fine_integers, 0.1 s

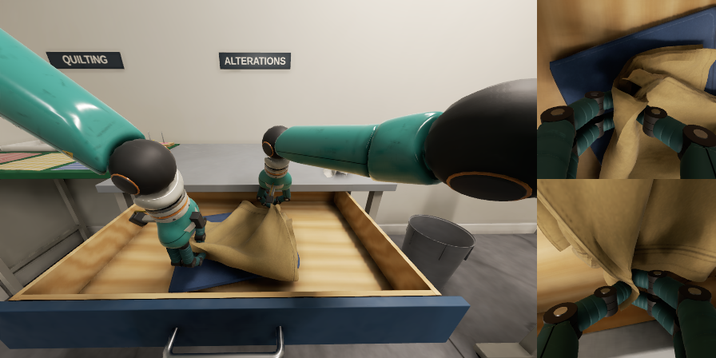R 691 -15 713, 45 3 -89, 13 99 10, 0, tips 0 -4 141, 12 9 144, -12 9 145. L 497 155 705, 35 -2 -94, 93 -9 35, 5, tips 0 12 143, 12 -10 145, -12 -10 145. Base. Head 0 23. Camera 195 0 1002, 92 0 -39, 0 -100 0
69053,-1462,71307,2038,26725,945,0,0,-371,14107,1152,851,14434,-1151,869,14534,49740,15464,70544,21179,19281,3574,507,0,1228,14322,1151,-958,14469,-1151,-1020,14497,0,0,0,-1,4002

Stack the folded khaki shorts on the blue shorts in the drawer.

69383,362,71101,1161,26697,1165,0,0,1230,13174,1152,-564,13721,-1151,-896,13702,49258,15717,70493,20507,20018,3611,0,0,-967,13124,1151,666,13712,-1152,673,13750,-19,-1,2,-22,4002
